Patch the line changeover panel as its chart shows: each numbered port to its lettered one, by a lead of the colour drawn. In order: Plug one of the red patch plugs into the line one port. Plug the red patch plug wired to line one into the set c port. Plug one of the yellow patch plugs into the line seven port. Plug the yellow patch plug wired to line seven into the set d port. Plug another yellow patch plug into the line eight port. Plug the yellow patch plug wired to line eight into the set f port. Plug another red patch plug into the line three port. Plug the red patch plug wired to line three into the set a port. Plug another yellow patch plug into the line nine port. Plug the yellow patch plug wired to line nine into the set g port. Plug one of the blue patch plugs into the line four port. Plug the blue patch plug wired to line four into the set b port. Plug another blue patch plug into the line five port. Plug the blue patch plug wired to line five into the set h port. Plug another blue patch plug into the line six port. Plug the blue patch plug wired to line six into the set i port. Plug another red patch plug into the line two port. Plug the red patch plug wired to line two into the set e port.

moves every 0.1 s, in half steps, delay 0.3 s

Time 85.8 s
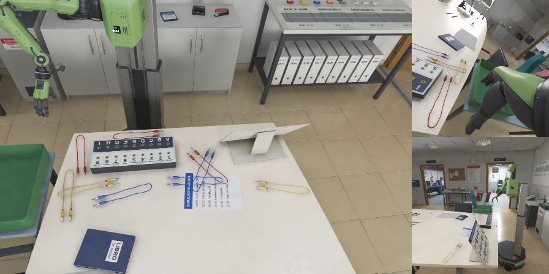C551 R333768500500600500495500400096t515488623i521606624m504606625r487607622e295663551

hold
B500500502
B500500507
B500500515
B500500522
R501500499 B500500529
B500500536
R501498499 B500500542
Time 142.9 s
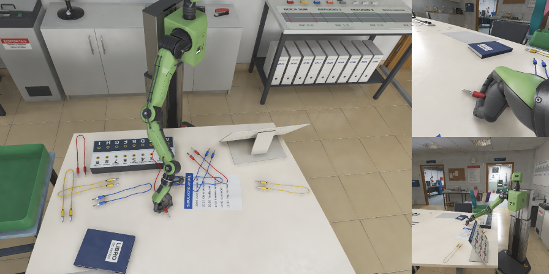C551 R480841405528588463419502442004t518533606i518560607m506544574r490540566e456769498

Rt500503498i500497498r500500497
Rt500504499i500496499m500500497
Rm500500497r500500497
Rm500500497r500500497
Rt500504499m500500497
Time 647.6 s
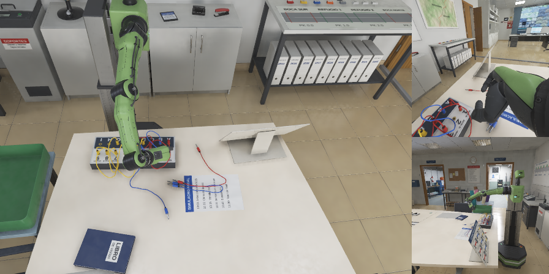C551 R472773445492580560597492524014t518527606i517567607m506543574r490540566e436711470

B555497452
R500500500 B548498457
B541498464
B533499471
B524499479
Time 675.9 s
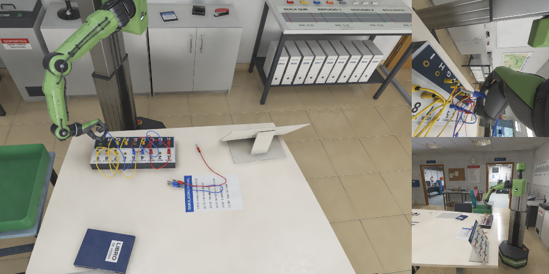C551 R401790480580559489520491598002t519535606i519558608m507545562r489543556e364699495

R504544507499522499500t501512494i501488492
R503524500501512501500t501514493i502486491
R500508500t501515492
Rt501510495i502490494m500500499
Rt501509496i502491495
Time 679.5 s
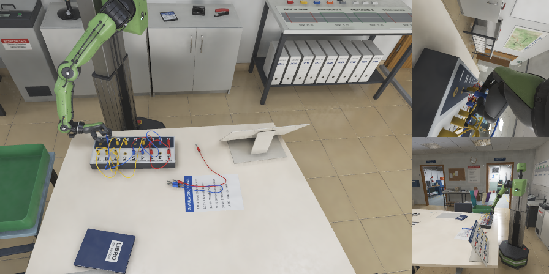C551 R398814489577538449557496582001t517536605i519558607m507545563r489543556e359730523

R501498501500500500500t501508496i502491495
hold
R501502499504502499500r500500501
R501504499507504499500
R503506500507504499500
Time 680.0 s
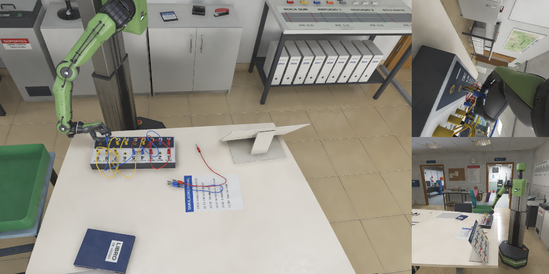C551 R398812489578538450555496583002t519535606i519558608m507545562r489544555e358729522

R503508500506506500500
R503510500504506502500
R503510500503504500500
R500508500500504500500t501510496i502490494m500500501r500499500
R497508500t502512495i502488493
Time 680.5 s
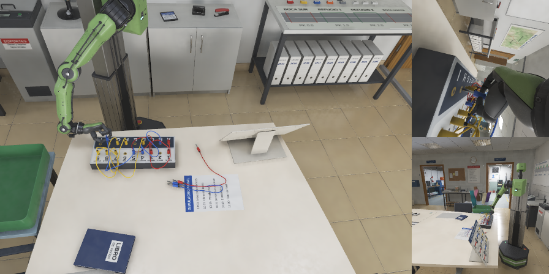C551 R398813488577540450558491581002t519535606i519558608m507545562r489544556e360730523

Rt503514493i502486492
Rt504516492i503484490
Rt505518490i504483489
Rt505519489i503481487
hold
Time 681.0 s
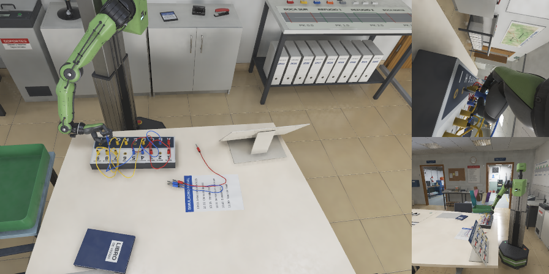C551 R399814488576540448560490580001t516535605i519558607m507545563r489543556e361732523

R499496499500498500500t505519490
R499488499501496499500
R500488500500496497500
Rt503515492i503484490m500500499
Rt502511495i502488493r500501499
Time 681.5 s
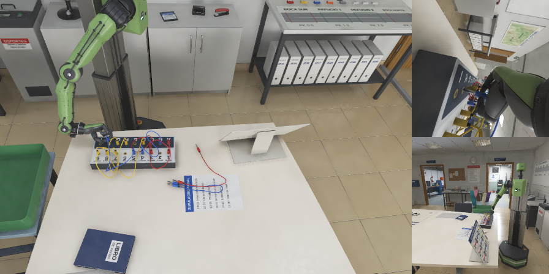C551 R398814488576541449559490580001t517536605i519558607m507545563r489543556e360731523

Rt502508497i501491495
hold
hold
hold
hold
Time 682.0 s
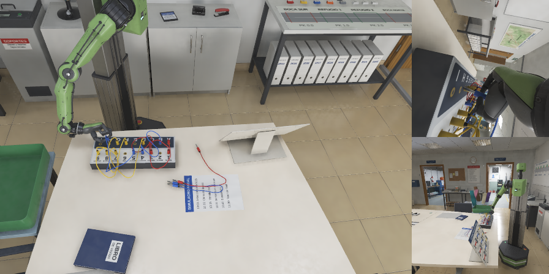C551 R398813488577540450558489581001t519535606i518558607m507545562r489544555e360731522

Rt500507497i501493497m500500501r500499501
Rt500506497i501494497
Rt500505498i501495498
Rt500504498
Ri501496498
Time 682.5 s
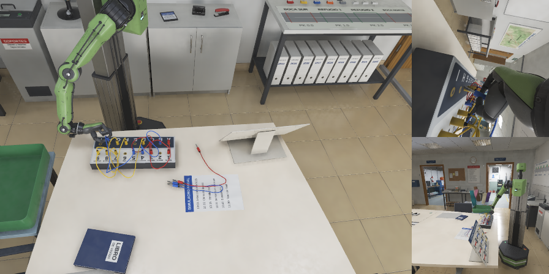C551 R399813488577540450558489581002t519535606i518558608m507545562r489543555e360731522

hold
Rt500504499m500499501r500500501
hold
Rm500499502
Rt500504498i500497498r500499501
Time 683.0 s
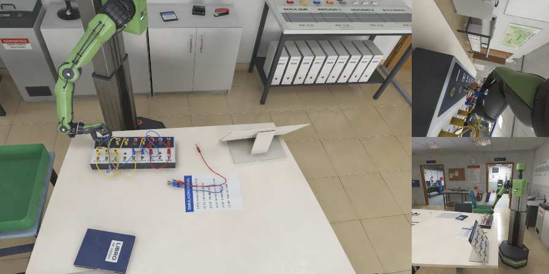C551 R399813488577540450558489581003t519534606i519558608m507545563r489543556e360731522

R500500500497500500500
R499500501487496498500r500499501
R498498504476494498500m500500501
R498500504472494499500r500500501
R500502503475494499500t500503499
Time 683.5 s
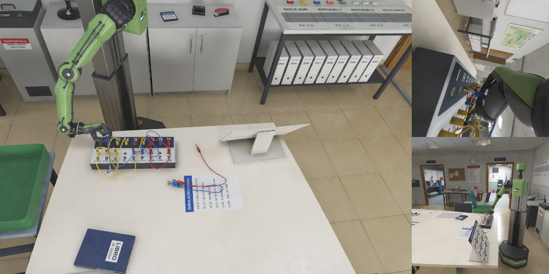C551 R398813488578538450557491581002t519534607i518559608m507544565r489542557e360731522

R499500501484496501500
R499500501
hold
hold
R500502500498500504500
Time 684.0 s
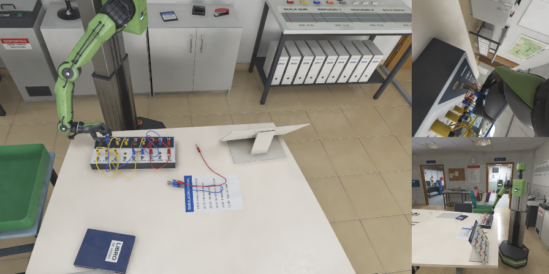C551 R398812489580528447553507584003t519534607i518559608m507544566r489542558e359731524

R500506500497498508500
R500508500498500507500
R500510500500504503500
R501508501
R501506501500502500500t501504498
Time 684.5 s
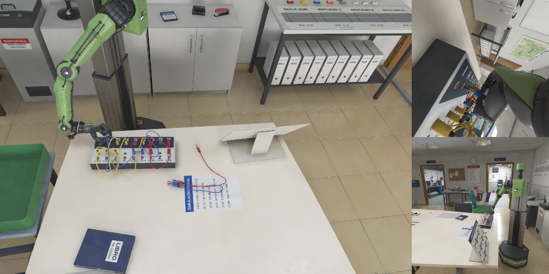C551 R398813489579530447553510584003t519534607i518559608m507544566r489542558e358729523

R500506500500502500500t501504498
Rt501505498i501496499
Ri501495498m500501499r500501499
Rt501506497m500501498r500501498
Rt501509496i501492496
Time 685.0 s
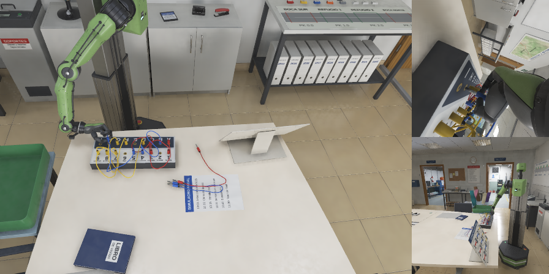C551 R398815489578530445555510583002t518534606i518559607m507544566r489542558e359730524

R497504500500502500500t503515492i503486492m500499500r501500500
R496506501t503521487i504481487
R496512501500504500500m500500499
R497518500500508500500t504520488r499500499
R497524497499510501500t504519488
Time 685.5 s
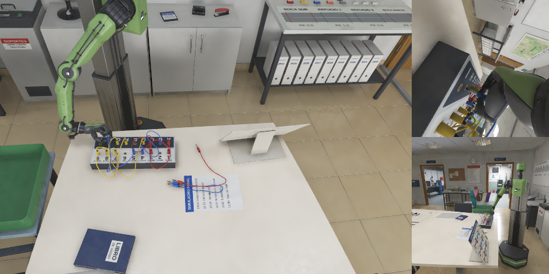C551 R398815489578530445555510583001t518535606i518558607m507544564r490543557e359731524

R494528497500510503500i504480487
R494528497500510503500
R496526496499510501500
R503516500499508499500t504512494i502489494m500500499r500501499
R498514504500508500500
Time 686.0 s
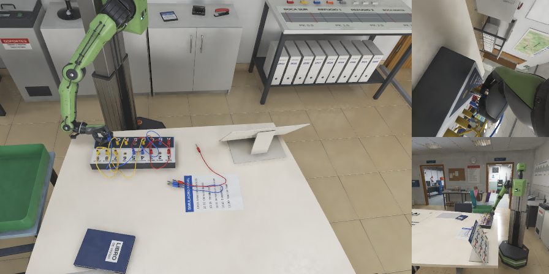C551 R398820489573531440560510579000t515539604i520554605m507545563r489543556e362735526

R496512501t507514493i502487492
R496512498501504501500t508516490i503485490
Rt509516490
hold
Ri503486490
